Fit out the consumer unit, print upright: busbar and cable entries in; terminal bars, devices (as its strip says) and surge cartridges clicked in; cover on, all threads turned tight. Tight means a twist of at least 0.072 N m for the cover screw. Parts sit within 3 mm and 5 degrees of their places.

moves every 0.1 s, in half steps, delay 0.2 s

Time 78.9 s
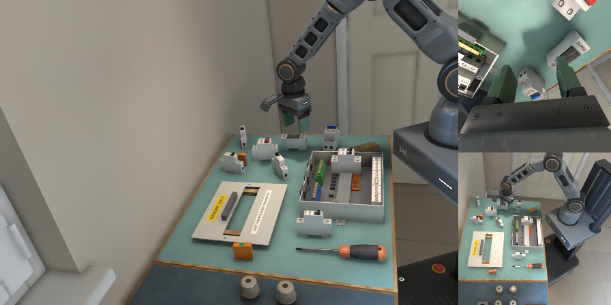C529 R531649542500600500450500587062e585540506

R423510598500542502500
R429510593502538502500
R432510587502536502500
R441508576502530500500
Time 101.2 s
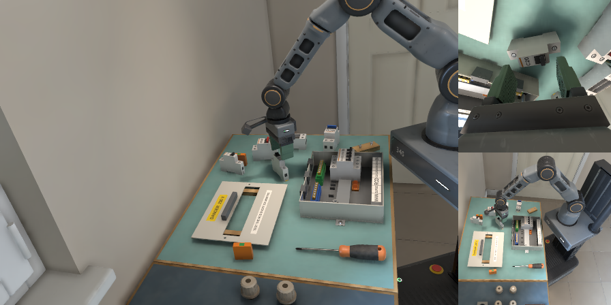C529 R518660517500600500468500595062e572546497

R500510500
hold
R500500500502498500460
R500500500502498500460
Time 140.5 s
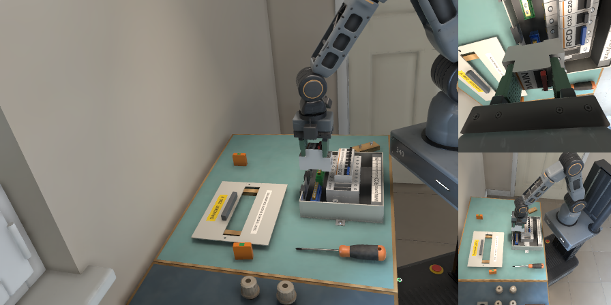C529 R539642481499600501593501464045e595527479

R531540440
R511552476
R500536496
R498512500
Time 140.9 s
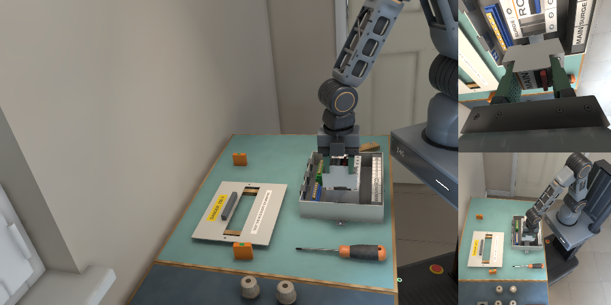C529 R549646462500600501595501469045e597526471

hold
R500498500
R500502500
R500514500
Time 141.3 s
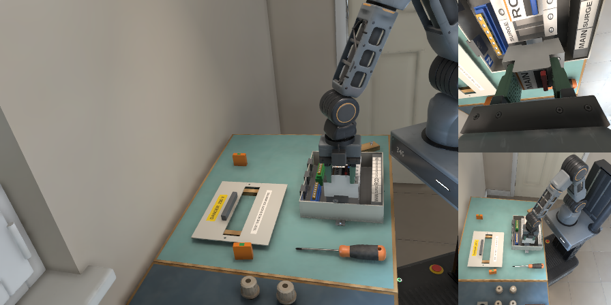C529 R549650461500600500595500469045e593528470

R500528500
R498536500
R500534502500500502500
R500526502
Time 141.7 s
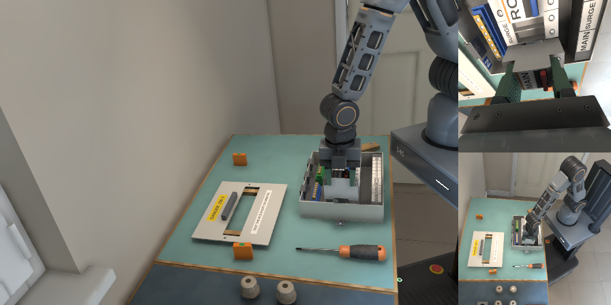C529 R549654461500600500595500469045e590530470

R502520504
R500520502
R500522502
R500518500
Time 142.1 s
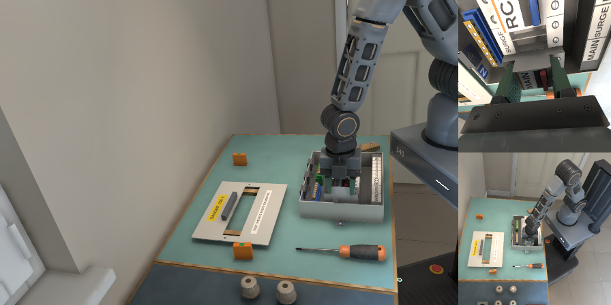C529 R549660462499600500595501469045e585533469

R500514500
R498516500
R498522500
hold
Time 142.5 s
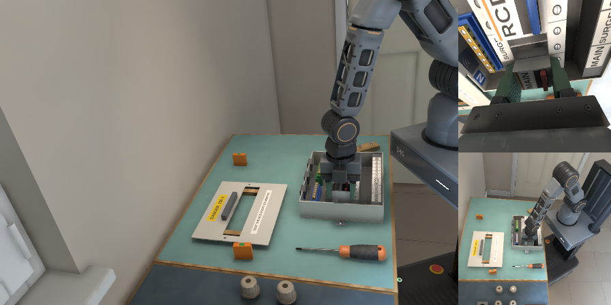C529 R550663462499600500595501469045e582535468

hold
R498508500
R498498500
R498494500
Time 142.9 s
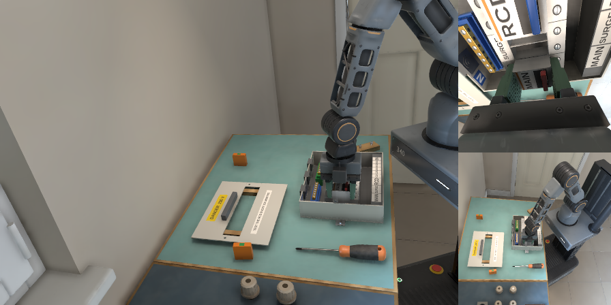C529 R550663462499600500595501469045e582535468

hold
hold
R498496500500500500510
hold
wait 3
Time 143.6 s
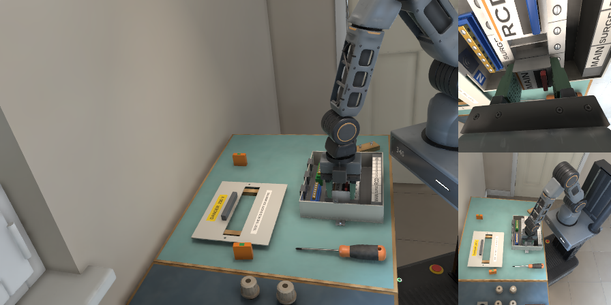C529 R550663462499600500595501469045e582535468

hold
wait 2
R502462500
R497428504500500500505
R472430532496504502500
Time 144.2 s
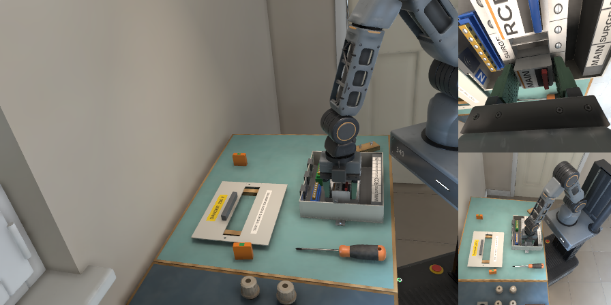C529 R549662462499600500595501469055e583535468

R443460563490510501500
R422486584488512503500
R416502591488512503500
R415508593489508505500
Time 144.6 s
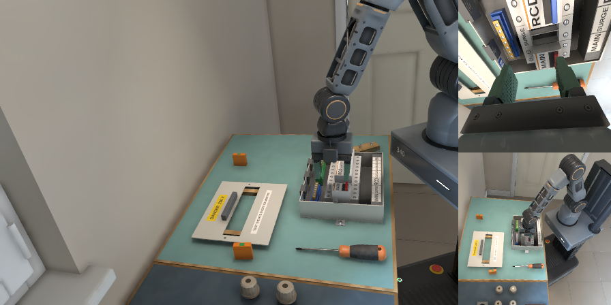C529 R543650468498600497594501466060e591529474

R413512595489506505500
R415514597489502505500
R415514595489500505500
R413516595489498505500
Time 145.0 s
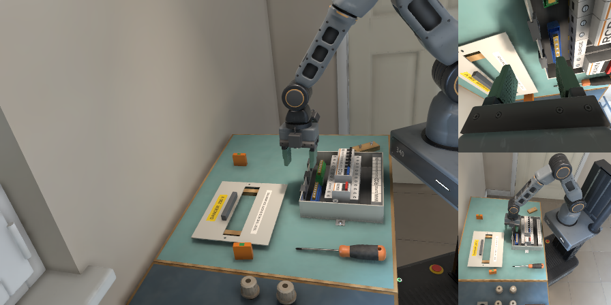C529 R525651488494599488591500460060e581536485

R415516593489496505500
R416516591489496505500
R414516591489494505500
R418518589489492505500
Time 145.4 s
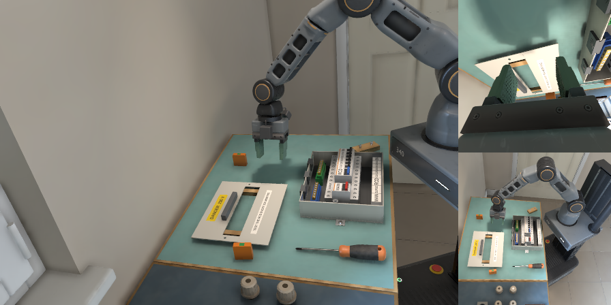C529 R507654509492597479592500461060e570548498

R422518584489492505500
R434514573491494505500
R448512557495494505500
R468508532496496502500
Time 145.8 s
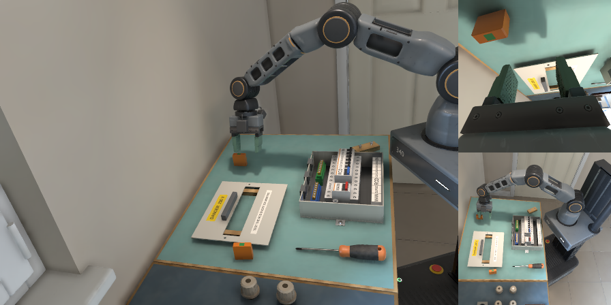C529 R490657528490595470594499466060e562569510

hold
hold
hold
hold
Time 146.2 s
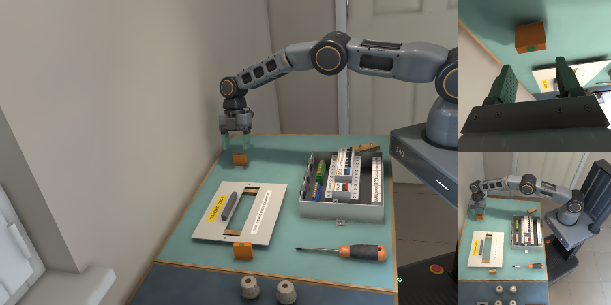C529 R483659536489593466595500469060e559585514

R500500500
R500506500
R500522502
R500536504
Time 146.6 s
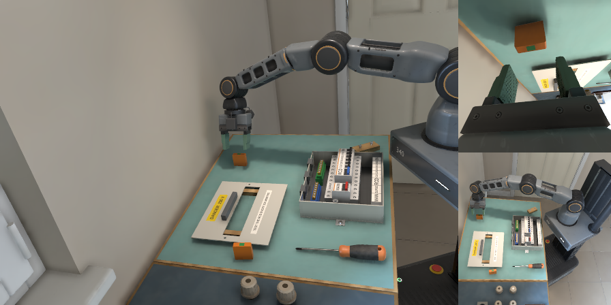C529 R483659536489594466595500468060e559585514

R500538504502502500500
R500530502
R500516500
hold
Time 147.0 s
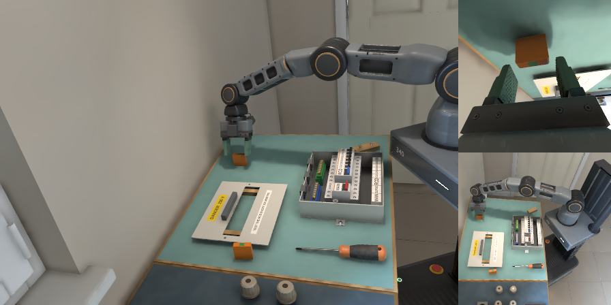C529 R483666537489594467595500468060e558589515

hold
R500500500500500500460
R500500500500500500460
R500500500500500500460
R500500500500500500460
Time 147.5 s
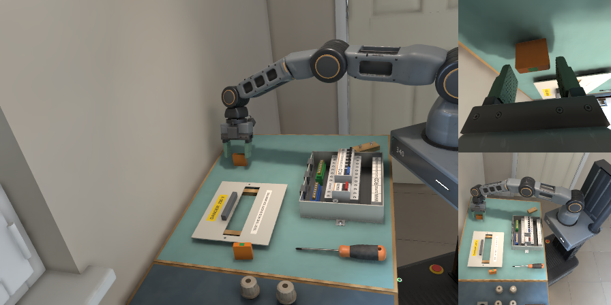C529 R483667537489594467595500468060e558591515

R500500500500500500460
R500500500500500500490
R500500500500500500490
R500500500500500500490
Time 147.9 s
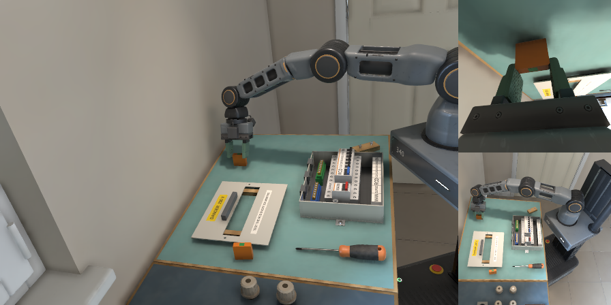C529 R483667537489594467595500468043e558591515

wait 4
R513476488
R529454472500502500500
R550446452500506500500
R569460435500506500500
R580464426498506500500
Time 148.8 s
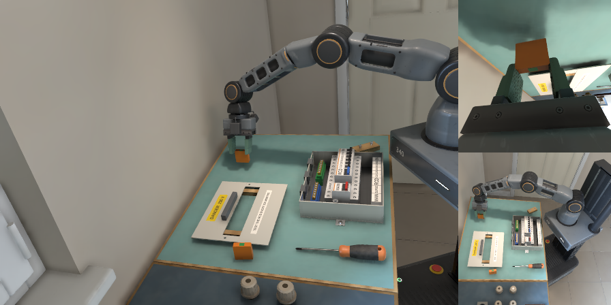C529 R487661533488594468594501466043e560580514

R587466419498506498500
R589470417500504498500
R590472414500504498500
R590472414
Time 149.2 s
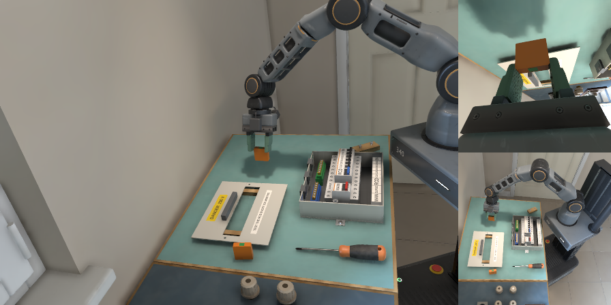C529 R504654517486594468592501462043e568555506

R592472412
R590476412
R590478414
R590480414498494498500
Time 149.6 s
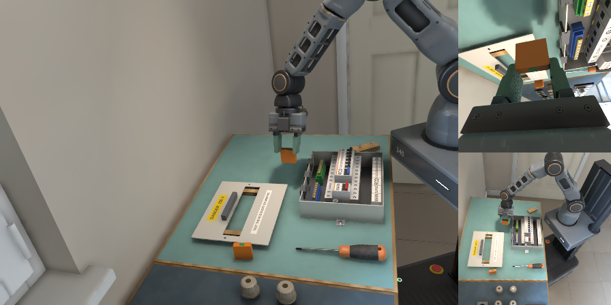C529 R523648498485594468592501461043e580538496

R592482412498492498500
R588492415500490500500
R583504419500488500500
R558528445500490498500
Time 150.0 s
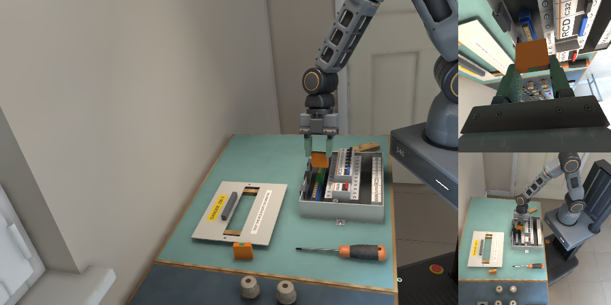C529 R542644480487594467593501464043e594528486

R525552477498494498500
R503546496
R498522500500500500500
hold
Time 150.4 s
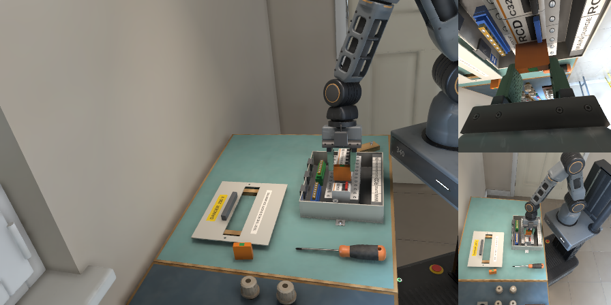C529 R552651470489594466595500470043e596527482

hold
hold
hold
R502504502
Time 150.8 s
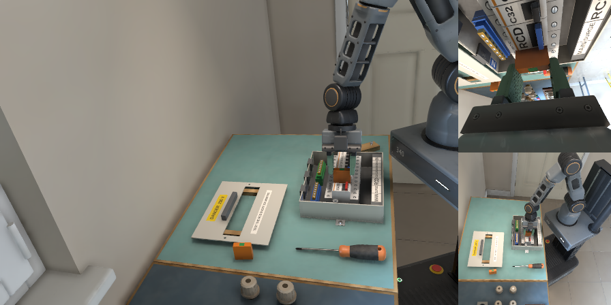C529 R552652470489594467595500469043e593528482

R502510502
R502518502
R500522500
R500524500
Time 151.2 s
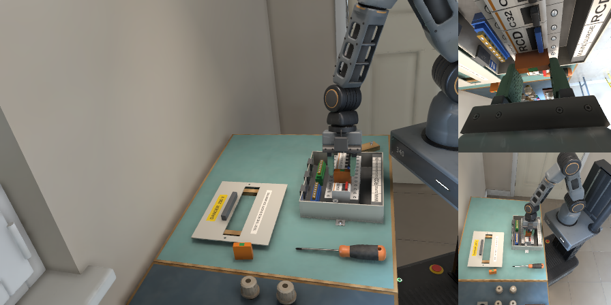C529 R552654470489594467595500469043e592529482

R500524500
R500518500
R500512500
R500514500498500502500
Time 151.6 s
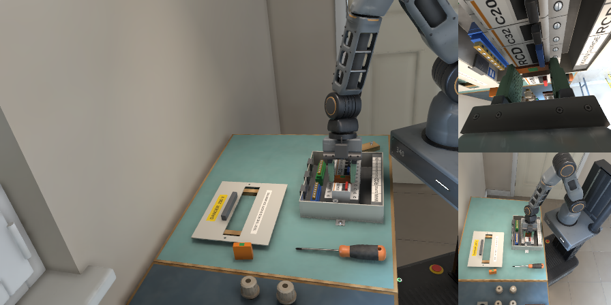C529 R553659470489594467595500469043e587532483

R500516500
R500518500
hold
hold
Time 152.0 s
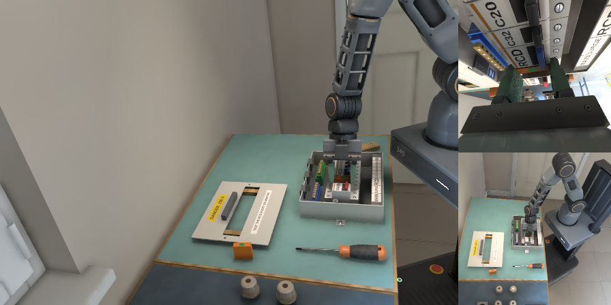C529 R553659470488593466595501470043e586532483

R498506500
R500498500
R500494500
hold
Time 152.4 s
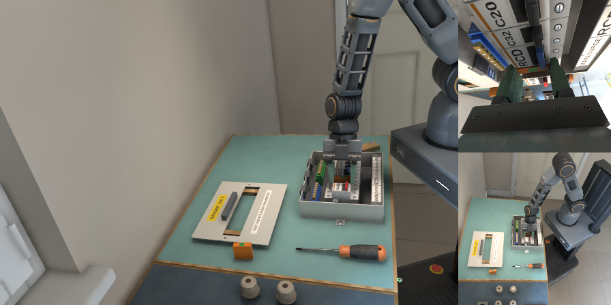C529 R553659470488593466595501470043e586532483

hold
R500494500500502500510
hold
hold
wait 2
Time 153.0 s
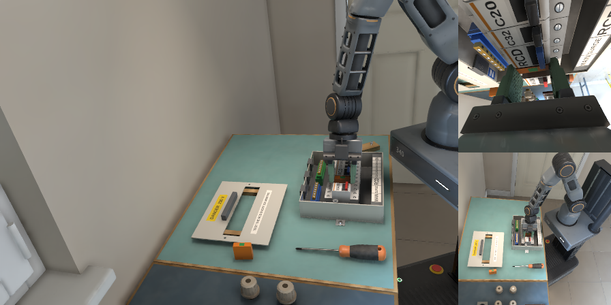C529 R552659470488593466595501470045e586532483

R500502500500500498500
hold
hold
hold
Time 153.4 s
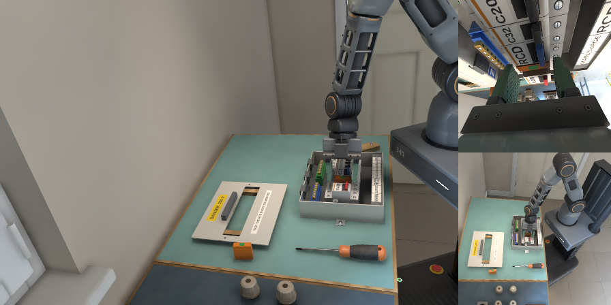C529 R552658470489593466595500469053e587532483

R500466500
R494438497500498500507
R463446476498494500500
R426474455498488500500
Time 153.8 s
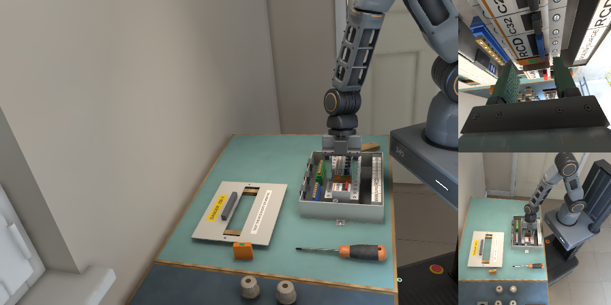C529 R552653470489593466595500469053e589530483

R404496441496486500500
R402508437496488500500
R400514438496490500500
R397516436496492500500
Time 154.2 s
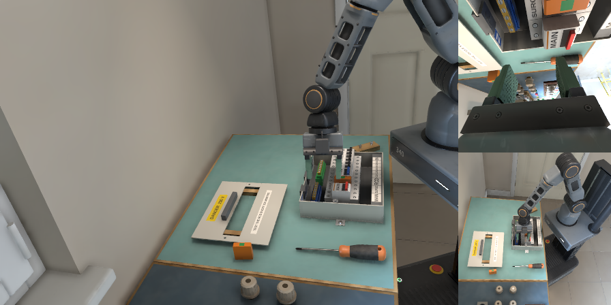C529 R537648461491593464597500477060e589530479

R398518438496492502500
R398520438496494502500
R398520438496494500500
R398520438496496500500
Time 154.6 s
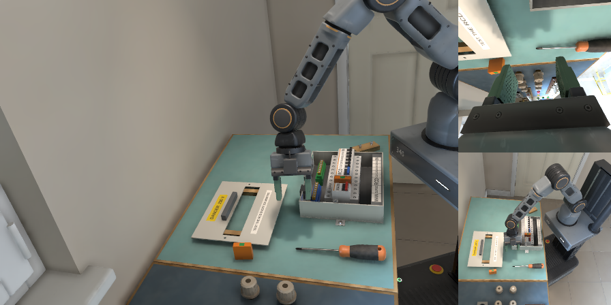C529 R515652448493592462599500483060e575540473

R400522440496496502500
R404522441496496502500
R421518451
R441514465496498500500
